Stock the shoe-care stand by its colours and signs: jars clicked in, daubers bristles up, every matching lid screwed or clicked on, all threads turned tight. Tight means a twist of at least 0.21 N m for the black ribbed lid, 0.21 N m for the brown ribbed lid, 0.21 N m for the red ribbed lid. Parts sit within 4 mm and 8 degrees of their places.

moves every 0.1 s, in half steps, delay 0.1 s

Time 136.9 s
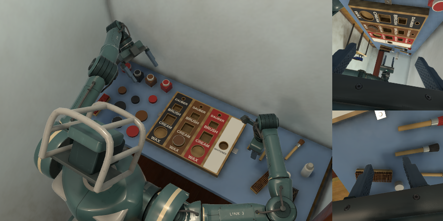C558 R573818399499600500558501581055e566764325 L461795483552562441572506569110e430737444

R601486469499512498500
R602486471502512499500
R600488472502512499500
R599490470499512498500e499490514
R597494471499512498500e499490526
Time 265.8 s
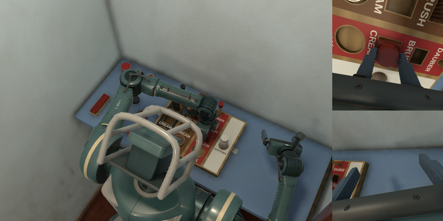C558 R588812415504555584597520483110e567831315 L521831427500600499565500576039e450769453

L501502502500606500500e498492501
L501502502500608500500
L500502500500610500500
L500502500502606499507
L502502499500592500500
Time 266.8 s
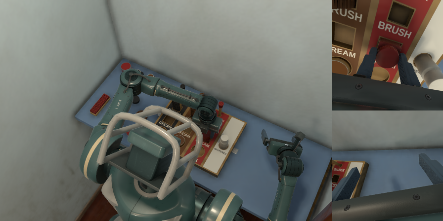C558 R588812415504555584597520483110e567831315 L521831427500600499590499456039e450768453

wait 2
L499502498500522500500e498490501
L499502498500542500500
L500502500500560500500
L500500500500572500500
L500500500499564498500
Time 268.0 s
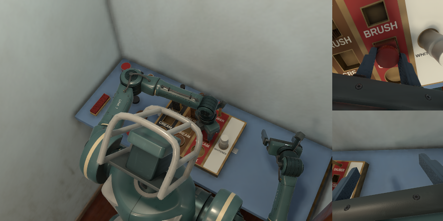C558 R588812415504555584597520483110e567831315 L521831427500600498548498412040e450768453

L500500500500504500515
hold
hold
hold
hold
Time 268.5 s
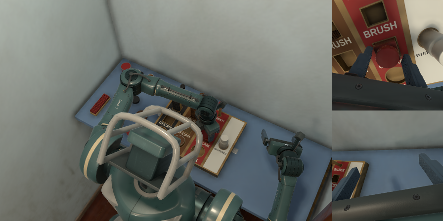C558 R588812415504555584597520483110e567831315 L521831427500600498546498411055e450768453

hold
L498476501
L497448502500498500516
L487422510500494500500
L471412522503490501500e466446506
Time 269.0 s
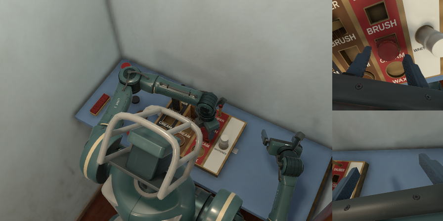C558 R588812415504555584597520483110e567831315 L520821428500600499548499412068e448763453

L451422539505482501500
L435442554505472501500
L422466564505468501500
L417484567505466501500
L416496570507466500500
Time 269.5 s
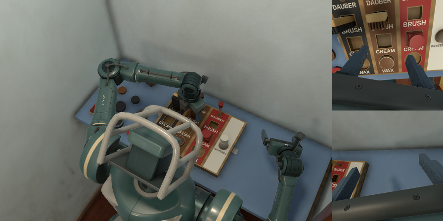C558 R588812416504555584597520483110e567831315 L504807441499600503566503425071e433755455

L414498571507466500500e411498493
L414498571507464500500e413496488
L416498570509464499500
L415500568509466499500
L413500569509466499500
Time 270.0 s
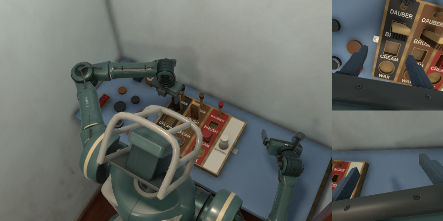C558 R588812415504555584597520483110e567831315 L478806463498599511589507454071e404756452

L414498571508466498500
L416498570508466498500
L416498570510466497500e442502470
L414498571510466497500
L416496570510466497500
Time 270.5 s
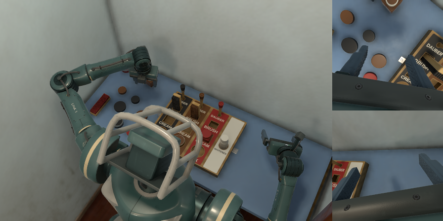C558 R588812415504555584597520483110e567831315 L455806482496598518599506486071e387758444

L416500570510466497500
L418506573509468495500
L425514576509470495500
L438528582509474495500
L450542584507480496500
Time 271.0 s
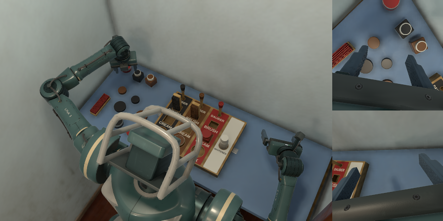C558 R588812415504555584597520483110e567831315 L435808501495597523599502514071e380761440

L467556584505486497500
L482566581503492498500e540508527
L496572578503496501500
L504572572
L507562557
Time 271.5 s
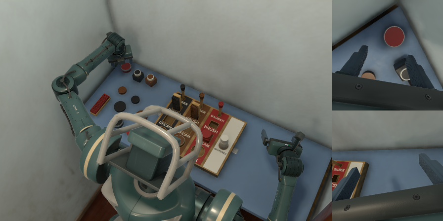C558 R588812415504555584597520483110e567831315 L428827525494596526597500525071e392765447

L505542539
L507520519
hold
L503500501
hold
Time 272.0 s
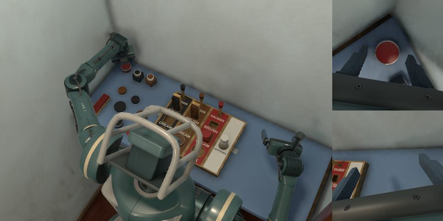C558 R588812415504555584597520483110e567831315 L429833530494596526597499524071e398768450

L500504500
L500514500
L501526502
L503528501
L502524499
L500514500
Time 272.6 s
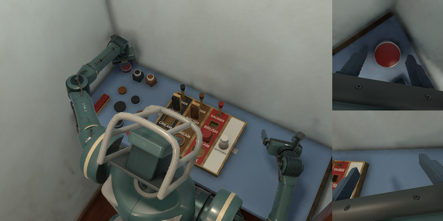C558 R588812416504555584597520483110e567831315 L429838531494596526597499524071e399770450

hold
hold
L500500500500500500467
hold
hold
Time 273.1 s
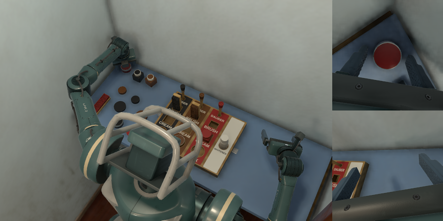C558 R588812415504555584597520483110e567831315 L429839531494596526597499524064e399771450

hold
hold
hold
hold
hold
L500484488
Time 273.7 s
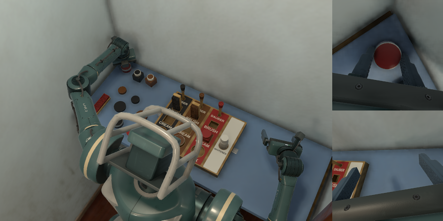C558 R588812415504555584597520483110e567831315 L429839531494596526597499524048e399771450

L499466475
L496444455
L496430437
L503424423499498498500e439470465
Re497500499 L509430419499494498500
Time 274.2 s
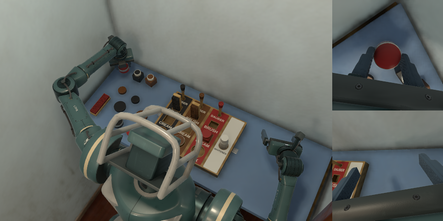C558 R588812416504555584597520483110e567830315 L429824517494596527597499524048e385765443

L521440415496488498500
L532454410495480499500
L547468408496474498500e493484493
L557486409495468496500
L566500416493464497500
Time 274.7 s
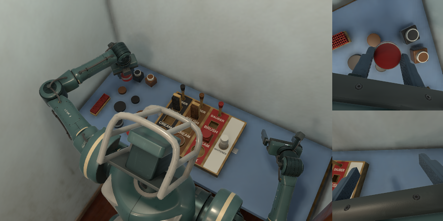C558 R588812415504555584597520483110e567831316 L439813493492597523590498544048e380761439

L570510420493464497500
L571514421495464499500
L571514421496462498500
L571512424496462498500
L570512422496462498500e558494530
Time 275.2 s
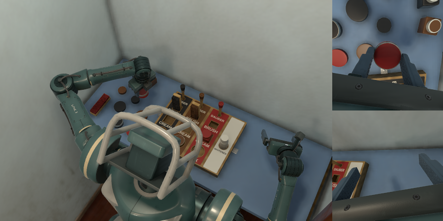C558 R588812415504555584597520483110e567831315 L458816471487598514569499572048e391762447

L570512422497462499500e563492530
L570512422497462499500
L568514423497462502500
L570512422498460501500
L571512424498460501500
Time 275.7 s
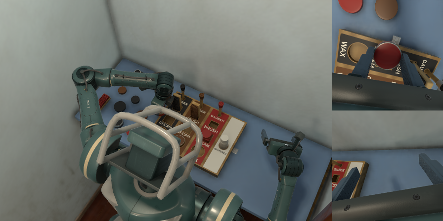C558 R588812416504555584597520483110e567831316 L477820449481598507539501592048e412762454

L570512422498462501500e592504512
L570512422499462503500e593502507
L568514423500462504500e596506500
L569514425500462504500e596510493
L571514424500462504500
